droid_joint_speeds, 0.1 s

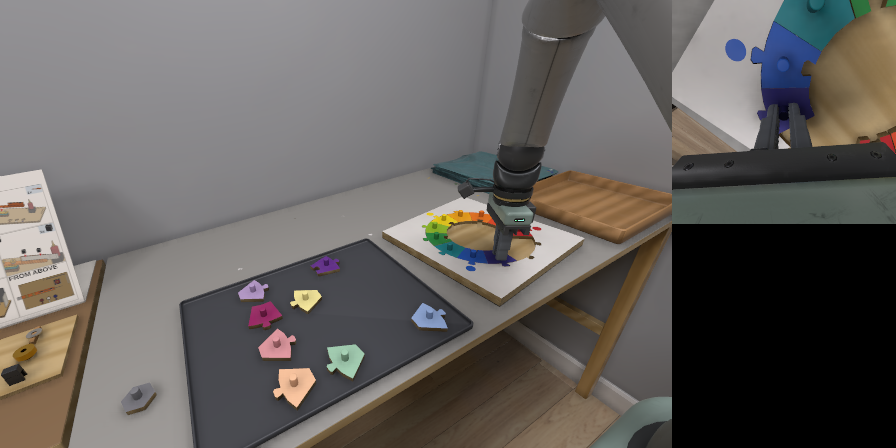R joints 10 36 -26 113 26 36 73, 445 -236 37, -1 0 -100, 82 -58 -1, 11. Torso joints 496. Base. Camera 95 323 437, 79 -39 -47, -47 -88 -7

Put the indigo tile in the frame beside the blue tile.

[0.03, -0.02, 0.03, 0.03, 0.03, -0.06, -0.04, 1.00, 0.000, 0.000, 0.000, 0.00]
